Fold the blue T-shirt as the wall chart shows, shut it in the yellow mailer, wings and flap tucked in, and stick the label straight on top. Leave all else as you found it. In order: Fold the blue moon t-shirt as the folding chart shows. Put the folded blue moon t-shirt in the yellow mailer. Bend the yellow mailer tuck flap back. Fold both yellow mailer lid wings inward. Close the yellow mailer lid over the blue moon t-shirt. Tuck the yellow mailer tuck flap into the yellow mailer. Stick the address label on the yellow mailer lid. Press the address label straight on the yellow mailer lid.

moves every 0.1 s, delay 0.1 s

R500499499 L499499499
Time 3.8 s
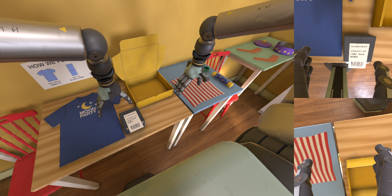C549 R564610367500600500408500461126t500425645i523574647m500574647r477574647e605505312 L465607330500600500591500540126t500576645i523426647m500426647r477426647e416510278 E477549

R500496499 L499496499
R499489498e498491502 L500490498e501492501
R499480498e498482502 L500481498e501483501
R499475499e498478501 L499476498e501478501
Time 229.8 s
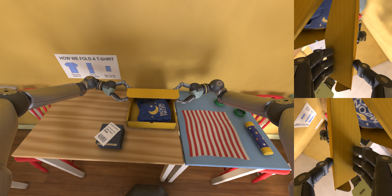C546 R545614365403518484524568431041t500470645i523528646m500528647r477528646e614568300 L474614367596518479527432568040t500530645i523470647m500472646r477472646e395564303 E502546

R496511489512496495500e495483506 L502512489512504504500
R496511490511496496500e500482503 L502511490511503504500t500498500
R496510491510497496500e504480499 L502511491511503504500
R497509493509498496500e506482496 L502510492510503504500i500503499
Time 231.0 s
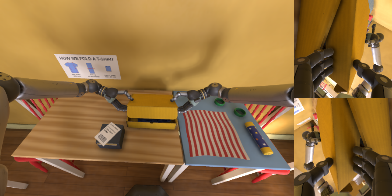C546 R544626358409539484542582460041t500470645i523529646m500529647r477528646e617549300 L475626360590538480543418537040t500529645i523472646m500472647r477472647e397550305 E502546

hold
Ri500497501m500498499 L501499499
R500498499 L499498499
R501498499 L497497500500500500500
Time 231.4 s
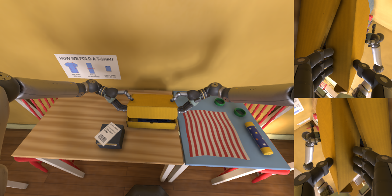C546 R544626357409539484542582460039t500470645i523529647m500527646r477528646e617549300 L475625360590538480543418537040t500530645i523472646m500472647r477472647e397550305 E502546

R503498499i500497500m500501500e505505497 L494497500i500503500
R505497498 L493496501t500499500e494505496
R507496498i500497499 L493496500i500501500
R509495499i500499499 L495497500t500501500i500499500
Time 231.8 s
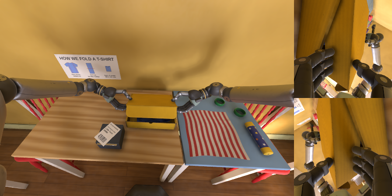C546 R546625357409539484542582460040t500470645i523527647m500528646r477528646e619549298 L473624360590538480543418537040t500529645i523474646m500472647r477472647e395550304 E502546

R512493500501500499500i500501499e505499495 L497498500t500501500i500498500
R514490502502500498500i500502500e506495494 L499499499
R516486506505500494500t500499500e504484496
R518484511507500489500e500474497
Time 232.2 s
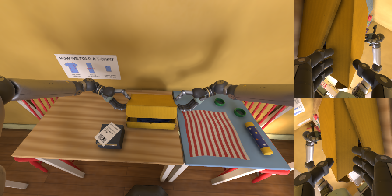C546 R551622358410541485543582462040t500471645i523527647m500528646r477528646e621547296 L472624361590538480543418537040t500530645i523473646m500472647r477472647e394550303 E502546

R517483515509500486500e498471497
R515485516509500485500e496473497
R510488516509501485500e493477501
R505493517509501486500e488480505
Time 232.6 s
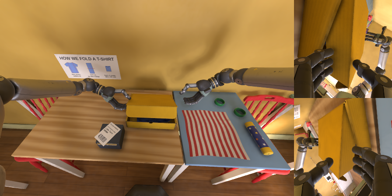C546 R559616366420560493559576473040t500470645i523527647m500528646r477528646e622535294 L472624361590538480543418537040t500530645i523472646m500472647r477472647e394550303 E502546

R498497517509500486500e484484509
R493498518508500486500e481485510
R488497519509500486500e479486512
R485498520509501486500e478488512
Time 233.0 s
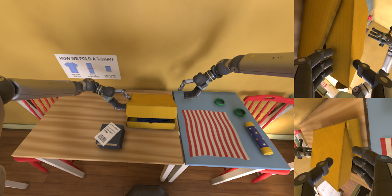C546 R557615375436577503576563483040t500470645i523527647m500528646r477528646e614525296 L472624360590538480543418537040t500530645i523472646m500472647r477472647e394550303 E502546

R482498520509501486500e477492513
R480499520509501487500e476497515
R478498520509501487500e476499515
R477499518509501487500e474501516
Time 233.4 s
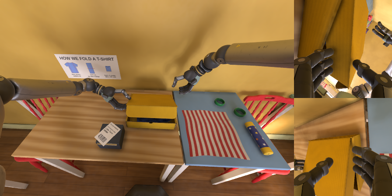C546 R549615385453587515587549490040t500470645i523527647m500528646r477528646e605522302 L472624361590538480543418537040t500530645i523472646m500472647r477472647e394550303 E502546

R477499516508500487500e473501515
R476499515508500488500e471502515
R476500514508501489500e471505515
R475503513507501489500e471510515
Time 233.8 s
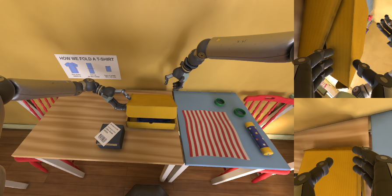C546 R540615392468591525594535495040t500470645i523527647m500528646r477528646e597522306 L472624360590538480543418537040t500530645i523472646m500472647r477472647e394550303 E502546

R474505513507501489500e468514516
R472509512507501489500e464514515
R469511511507500489500
R468511511507500490500
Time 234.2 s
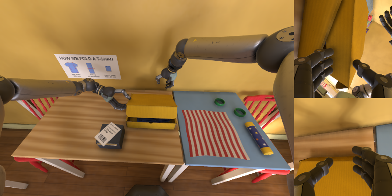C546 R528618398483592535598519496040t500470645i523527647m500528646r477528646e584526312 L472624360590538480543418537040t500530645i523472646m500472647r477472647e394550303 E502546

R467513510507501491500
R467514510506501491500
R471512508505500492500
R476510505504500494500
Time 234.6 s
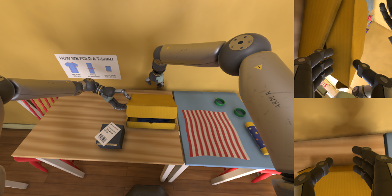C546 R514624402496590543600506498040t500470645i523527647m500528646r477528646e563531315 L472624360590538480543418537040t500530645i523472646m500472647r477472647e394550303 E502546

R483507503504500496500e474519502
R489504501503500498500
R496502499501500499500
hold
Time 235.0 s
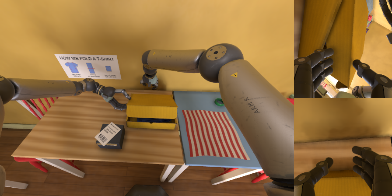C546 R507627404501588547600500498040t500470645i523527647m500528646r477528646e552537316 L472624360590538480543418537040t500530645i523472646m500472647r477472647e395550303 E502546

R501499499
hold
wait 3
R502499498 L502499499
R503499498
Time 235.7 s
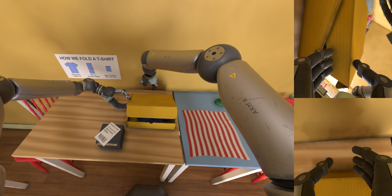C546 R507628404501588547600500498040t500470645i523527647m500528646r477528646e551537316 L472624361590538480543418537040t500530645i523472646m500472647r477472647e395550303 E502546

hold
L501499498
hold
hold
R501500498 L499497499
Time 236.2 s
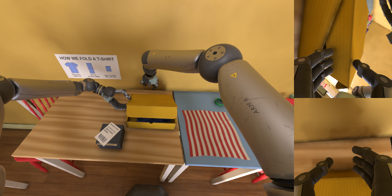C546 R507628404501588547600500498040t500470645i523527647m500528646r477528646e552537316 L472624360590538480543418537040t500530645i523472646m500472647r477472647e395550303 E502546

R500502499 L497495499
R499504499 L493492498e495500496
R499505498 L491490497e491500492
R499506497 L490487496e490498491
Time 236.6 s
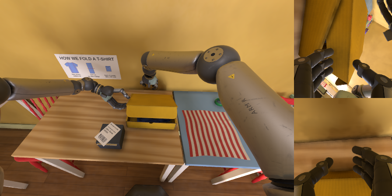C546 R506629404501588547600500498040t500470645i523527647m500528646r477528646e551538316 L469622360590538480543418537040t500530645i523472646m500472647r477472647e392549300 E502546

R498507497 L491484494e490495493
R499507498 L494481491500499501500e488491490
R499507498 L498479489500497502500
R500507497 L500477486500493504500
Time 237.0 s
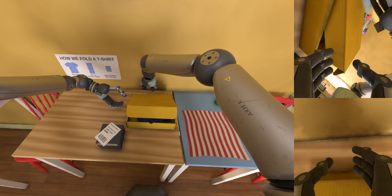C546 R505633404501588547600500498040t500470645i523527647m500528646r477528646e550540316 L466614357590539482543418539040t500530645i523472646m500472647r477472647e386544295 E502546

R501507497e499512501 L500476484500488507500e477480472
R501506496e500513501 L501476481499485508500e472489465
R501506496e500511501 L501477479499484509500e474494463
R501506496 L501481480500484509500e477501465
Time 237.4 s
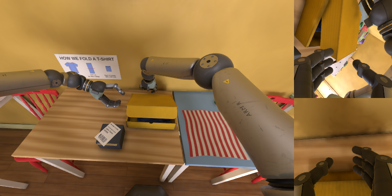C546 R505636403501588547600500498040t500470645i523527647m500528646r477528646e551544317 L466605350587549501542424549040t500530645i523472646m500472647r477472647e374538279 E502546

R501505496 L503486482500484509500e480508469
R501503497 L504492484499485509500e487508478
R501503497 L506496485499486508500
L510498486499486508500
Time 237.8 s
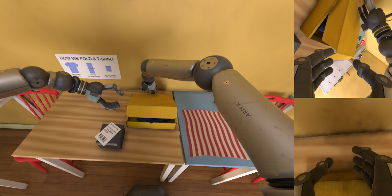C546 R505638402501588547600500498040t500470645i523527647m500528646r477528646e551545317 L467601344579559518540429558040t500530645i523472646m500472647r477472647e368540269 E502546

L515499485499486508500
L519499484500486508500
L521500484500485508500
L523500485499485508500
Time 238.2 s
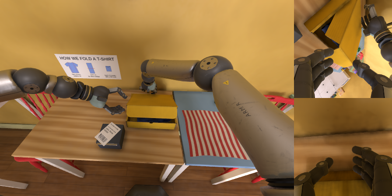C546 R505639402501588547600500498040t500470645i523527647m500528646r477528646e551545317 L473601338566568533534434567040t500530645i523472646m500472647r477472647e368539267 E502546

L524500486499486508500
L525500488499486508500
L525500489500486508500e543462541
L523500491500486508500
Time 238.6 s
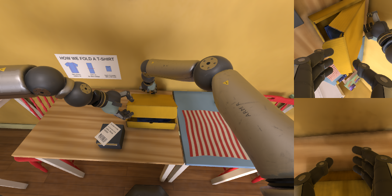C546 R505639402501588547600500498040t500470645i523527647m500528646r477528646e551545317 L485601333547575546525439575040t500530645i523472646m500472647r477472647e382524284 E502546

L521501493499486508500
L520502495499487507500
L521503495500487507500
L520504495500487507500
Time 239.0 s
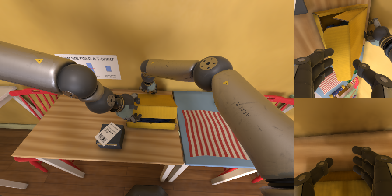C546 R505639402501588547600500498040t500470645i523527647m500528646r477528646e551545317 L492602331531580552518442579040t500530645i523472646m500472647r477472647e401512296 E502546

L520505496500487507500
L520506496500488506500e567484509
L519507496499488506500e564486502
L516507497499490505500e552492499
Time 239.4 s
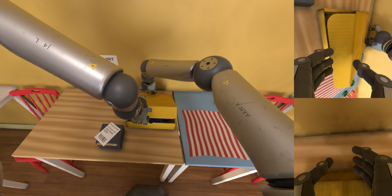C546 R505639402501588547600500498040t500470645i523527647m500528646r477528646e551545317 L500605330513582556508443582040t500530645i523472646m500472647r477472647e431502303 E502546

L513506497500492504500
L509503497500495503500
L506502498500497502500
L503501499
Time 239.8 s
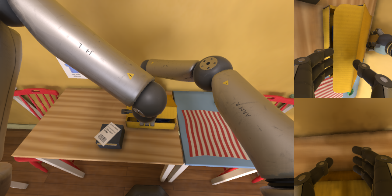C546 R505639402501588547600500498040t500470645i523527647m500528646r477528646e550545317 L505607329502583556503444583040t500530645i523472646m500472647r477472647e450499302 E502546

L501500499500499500500
hold
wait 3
R499499499 L499500499
hold
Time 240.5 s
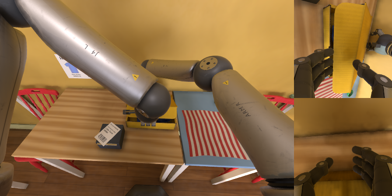C546 R505639402501588547600500498040t500470645i523527647m500528646r477528646e551545317 L506608329501583556502444583040t500530645i523472646m500472647r477472647e452500303 E502546

hold
hold
L501499502
L501499505
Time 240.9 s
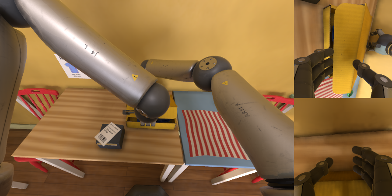C546 R504639402501588547600500498040t500470645i523527647m500528646r477528646e550545317 L506608330501583556502444583040t500530645i523472646m500472647r477472647e452500303 E502546

L502500509
L504500513
L505500514
L504501514
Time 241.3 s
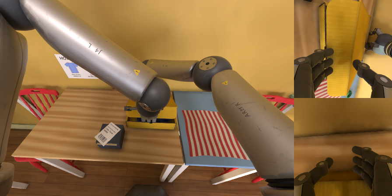C546 R505639402501588547600500498040t500470645i523527647m500528646r477528646e550545317 L507608335501583556502444583040t500530645i523472646m500472647r477472647e451501304 E502546

L502502510
L501503506501500500500
L501505504502500500500
L501507503503500500500
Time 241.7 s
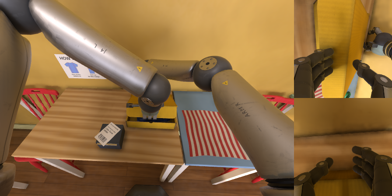C546 R505639402501588547600500498040t500470645i523527647m500528646r477528646e550545317 L507609339501583556502444583040t500530645i523472646m500472647r477471646e451503305 E502546

L501507502503500500500r500501500
L500507502
L500506502502500500500
L500505503503500500500
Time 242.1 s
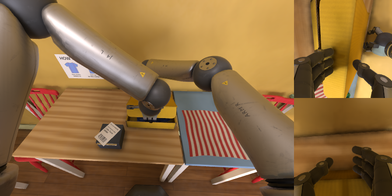C546 R504639402501588547600500498040t500470645i523527647m500528646r477528646e550545317 L507612341501581559502441581040t500530645i523472646m500472646r477472646e453505306 E502546

L500505503
L500505503502500500500r500500501
Rr500500501 L500506503
L500507503502500500500
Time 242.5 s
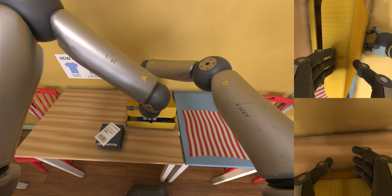C546 R505639402501588547600500498040t500470645i523527647m500528646r477528647e550545317 L508615342502579561502439579040t500530645i523472646m500472646r477472647e454507308 E502546

L500507503e506503501
L500506503e506504501
L500505503502499500500
L500505502
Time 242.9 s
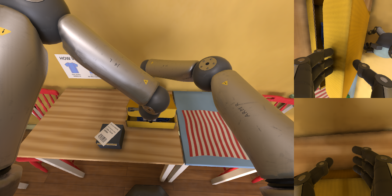C546 R505639402501588547600500498040t500470645i523527647m500528646r477528647e550545317 L507617343502578562502438578040t500530645i523472646m500472646r477472647e456508308 E502546

Rr500500499 L500504502
R500499498 L500503502r500501500
hold
hold
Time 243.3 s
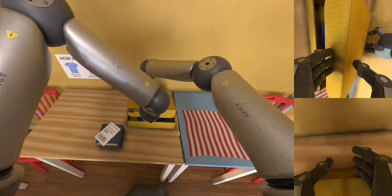C546 R504639402501588547600500498040t500470645i523527647m500528646r477528646e550545317 L507619343502578562502437578040t500530645i523472646m500472646r477471647e457510309 E502546

hold
L500501501
L500503501500500500500
L500506501r500502500
R500499498500501500500 L500508501500500500500
L500509501499500500500
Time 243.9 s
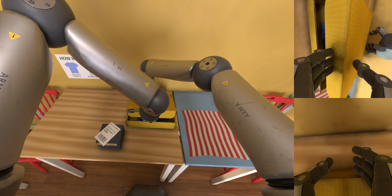C546 R505639402501588547600500498040t500470645i523527647m500528646r477528646e550545317 L508621343502579562502438579040t500530645i523472646m500472646r477471647e457511310 E502546

L500509501499500500500i500501501m500501501
L500510500499500500500
L501510500499500500500
L501510501499499500500m500502500r500502499
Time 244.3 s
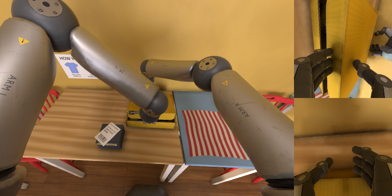C546 R505639402501588547600500498040t500470645i523527647m500528646r477528646e550545317 L507625343502580559502440580041t500530645i523471647m500471647r477471647e457514311 E502546

L500510501
L500509501499500500500
L500508501r500503500
L500505501i500502499
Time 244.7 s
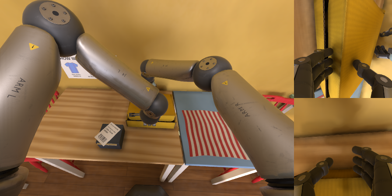C546 R505639402501588547600500498040t500470645i523527647m500528646r477528646e550545317 L507629342501582558502442582041t500530645i523471647m500471647r477472646e457517312 E502546

L500503501500500500500m500502499
L500502501
Lt500499500m500503499
Li500503499
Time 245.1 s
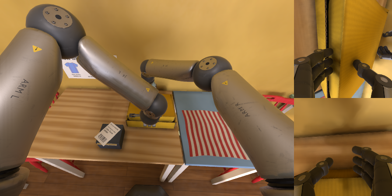C546 R505638402501588547600500498040t500470645i523527647m500528646r477528646e550545317 L507631342502582557503443582041t500530645i523471647m500471647r477472646e457518313 E502546

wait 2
L500498500499500500500
L500497499498500500500
L500496497497499500500
L500495494495499500500
